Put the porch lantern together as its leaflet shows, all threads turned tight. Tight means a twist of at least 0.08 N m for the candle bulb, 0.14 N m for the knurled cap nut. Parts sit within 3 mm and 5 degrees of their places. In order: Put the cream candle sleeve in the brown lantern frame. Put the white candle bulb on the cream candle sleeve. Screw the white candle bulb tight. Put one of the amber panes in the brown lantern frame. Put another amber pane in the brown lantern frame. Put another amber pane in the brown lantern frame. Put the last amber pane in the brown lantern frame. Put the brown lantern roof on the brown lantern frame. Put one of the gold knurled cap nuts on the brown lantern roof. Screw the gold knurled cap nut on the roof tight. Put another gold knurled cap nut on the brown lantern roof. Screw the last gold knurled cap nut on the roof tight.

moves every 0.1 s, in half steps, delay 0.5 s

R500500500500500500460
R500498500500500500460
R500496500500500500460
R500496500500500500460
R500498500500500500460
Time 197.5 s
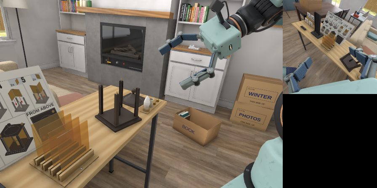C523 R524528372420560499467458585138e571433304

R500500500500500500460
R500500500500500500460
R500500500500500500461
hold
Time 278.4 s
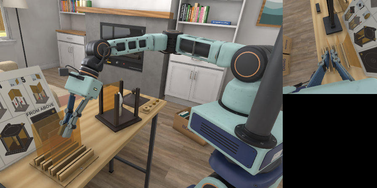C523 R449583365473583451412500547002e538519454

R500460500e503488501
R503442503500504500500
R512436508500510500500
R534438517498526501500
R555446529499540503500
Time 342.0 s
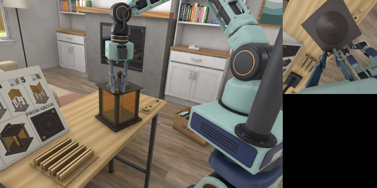C523 R483565419499600499588501548029e562462442

R500500500502398499500e498538524
R499500498500398500500
R500502500500400500500
R500502500500398500500e497538520
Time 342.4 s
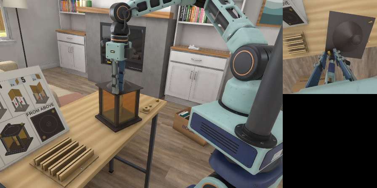C523 R483565419500600499529501596028e563470449

R499500498500400500500
R498500501502400499500e495536515
R500500500502416499500
R500500500500446500500
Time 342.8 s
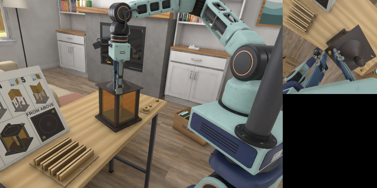C523 R483565419500600499454501589029e563479454

R500500500500462500500
R500500500500466500500
R500500500500468500500
R500502500500468500500e495514504
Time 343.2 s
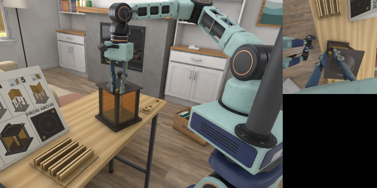C523 R483565419500600499405500530028e562487458

R500502500502448499500
R499500498502420499500e494524507
R499500498500404500500
R500500500499402498500e495532508
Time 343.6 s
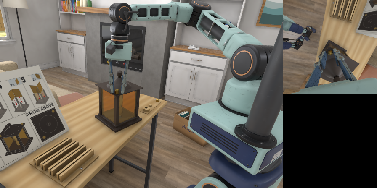C523 R483565419499600499400499495029e562490459

R501500502502402499500
R500500500502398499500
R500500500502424499500e495520504
R498500501500466500500
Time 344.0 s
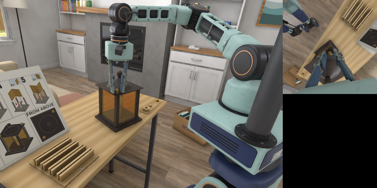C523 R483565419499600499411499454028e562493461

R500502500
R500500500500500500484
hold
hold
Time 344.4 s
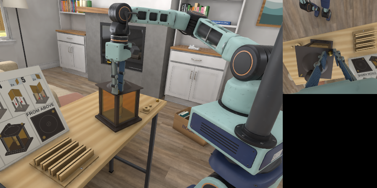C523 R483565419500600499467499406028e561499462

hold
hold
R501500502500528500500
R501500502500570500500
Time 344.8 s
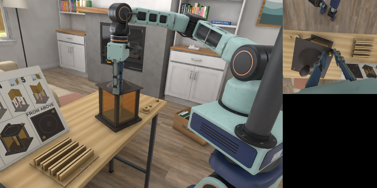C523 R483565419500600499482499402028e560501462

R501500502500596500500e502478495
R501500502500602500500
R501500502500602500500
R501500504500604500500
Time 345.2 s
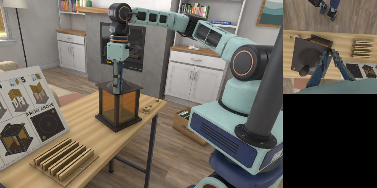C523 R483565419500600499482499402018e560501462

R503500503500604500500e505474492
R503500503500604500500
R503500503500604500500
R503500503500602500500
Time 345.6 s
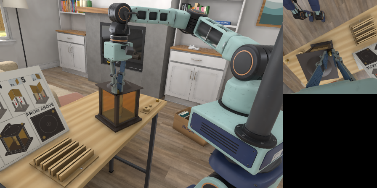C523 R483565419500600499428499431018e561496461

R505500502500602500500e506468487
R506500504500602500500
R506500504500604500500
R505500502501602497500e501464480
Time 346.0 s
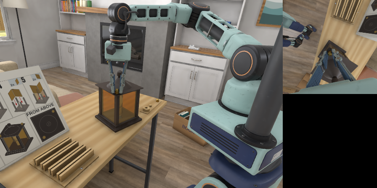C523 R482565419500600499400500502018e561490459

R507500502501602497500
R507500502499604498500
R507500502499602498500e500464477
R507500502499602498500
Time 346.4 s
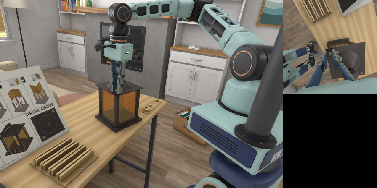C523 R482565419499600498430500572018e563482456

R507500502501602497500
R507500502501602497500
R507500502499584498500e497472475
R507500502499558498500
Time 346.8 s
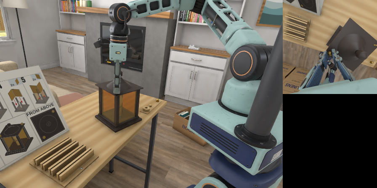C523 R482565419499600499501501600018e563474451

R506500500499540498500
R506500500501534497500
R506500500501534497500
R506500500499536498500
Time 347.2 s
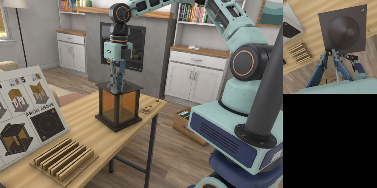C523 R482565419499600499570502571018e562466445

R507500502499552498500
R506500500499580498500
R506500500499596498500e494474466
R506500500499602498500
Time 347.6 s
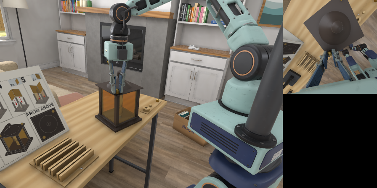C523 R482565419499600499591502542018e562462442

R506500500499604498500
R506500500501602497500
R506500500501576497500
R507500502501534497500
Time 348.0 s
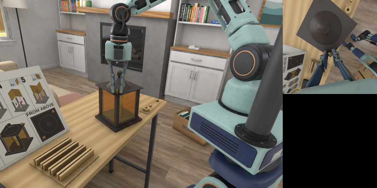C523 R482565419499600499600501501018e561458437

R507500502499508498500
hold
R502500499500500500500
hold
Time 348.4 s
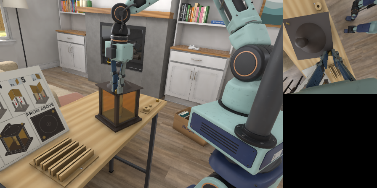C523 R482565419499600499572500431018e560452429

hold
hold
hold
R500500500
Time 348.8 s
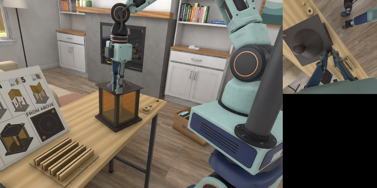C523 R482565419499600499561500421018e559451427

hold
hold
hold
R500500500500500500510
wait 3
R502500499499488498500
R504500500501450497500
R504500500502414499500
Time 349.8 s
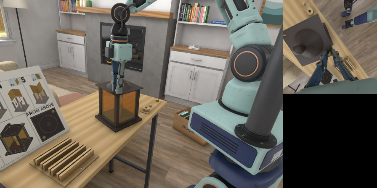C523 R482565419499600499561500421021e559451427

R503500501500400500500
R501500502500402500500e507530542
R498500501500402500500
R500502500500398500500
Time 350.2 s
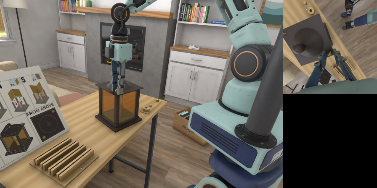C523 R482565419499600499568499426028e559452427

R500502500500400500500
R500500500500400500500
R498500501502400499500e502538535
R500500500502410499500
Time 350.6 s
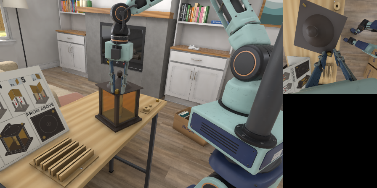C523 R483565419500600499600500492028e561456435

R500500500500434500500
R500500500500456500500
R500502500500466500500
R499500498500468500500
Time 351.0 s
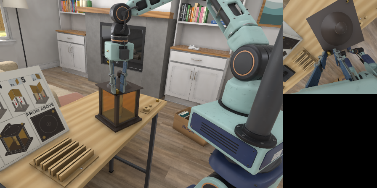C523 R483565419500600499577501564028e562463442

R500500500500468500500
R500500500500460500500
R500500500500434500500e499530522
R500500500500410500500
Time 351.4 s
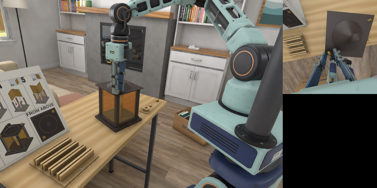C523 R483565419500600499540501592028e563469447

R500502500500400500500
R500500500502400499500e497536520
R500500500502400499500
R498502501500400500500
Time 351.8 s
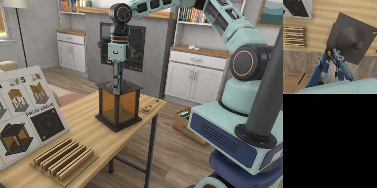C523 R483565419499600499510501599028e563471449

R500500500500402500500e495538517
R500500500502400499500
R500502500502400499500
R499500498502400499500e493532511
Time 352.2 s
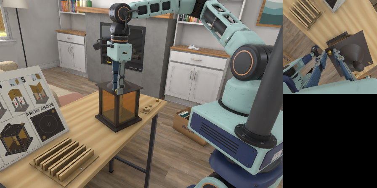C523 R483565419500600499439500579028e563479455

R499500498500402500500
R500500500499400498500
R500500500502400499500e492530507
R500500500502400499500
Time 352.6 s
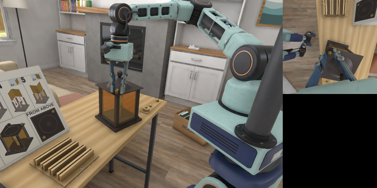C523 R483565419499600499401500514028e562487458

R500500500502400499500
R500500500500414500500e496524506
R500502500500450500500
hold
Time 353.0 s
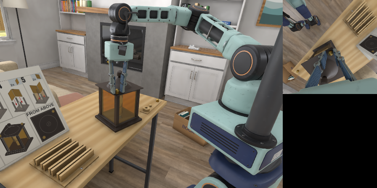C523 R483565419500600499419499442028e562494461

hold
R500500500500500500484
hold
hold
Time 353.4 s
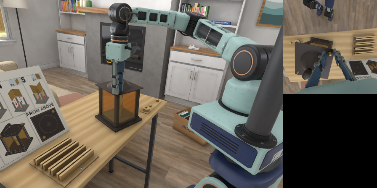C523 R483565419499600499473499404028e561499462

hold
hold
hold
R501498502500514500500
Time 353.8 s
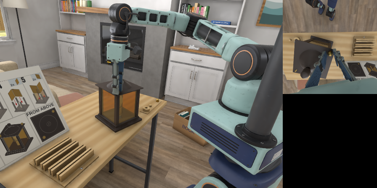C523 R483566419499600499476499403024e561500462

R501498502500552500500
R501498502499586498500e500480494
R501500502500600500500
R501500502500594500500
R501500504500570500500
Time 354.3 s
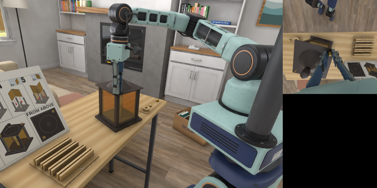C523 R483566419499600499475499403018e561500462

R501500504500546500500e503488497
R501498504500536500500
R503498503500534500500
R503498503502536499500
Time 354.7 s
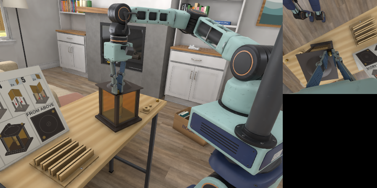C523 R483566419500600499428499430018e561496461

R503500503502544499500e501490497
R503500503500568500500
R503500503500592500500
R503500503500602500500
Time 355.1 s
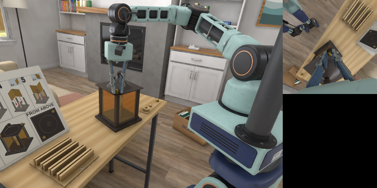C523 R483566419500600498406499465018e561493460

R504500505500594500500e503470486
R506500504499568498500
R505500502501544497500
R505500502501536497500
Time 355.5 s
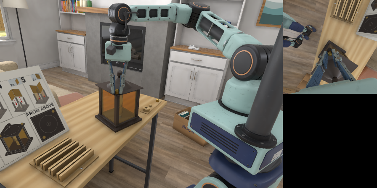C523 R482566419499600499400499501018e562490459

R505500502502536499500
R505500502500534500500
R505500502499542498500e502488495
R505500502499570498500
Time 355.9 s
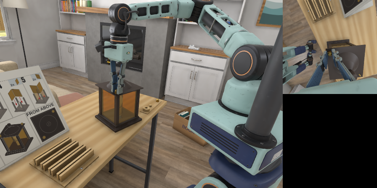C523 R482566419499600498422500562018e563484457

R505500502501592497500
R505500502502602499500e500464477
R505500502500602500500
R505500502499602498500
